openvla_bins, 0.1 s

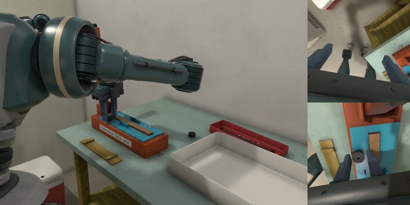R -163 47 974, 0 94 35, 64 -27 72, 33. L -424 -110 1078, 0 94 34, 99 5 -11, 110. Base. Camera 462, 0 -94 -34

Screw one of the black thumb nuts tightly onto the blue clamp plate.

128 128 128 128 128 128 26 128 128 128 128 128 128 255 128 128 128
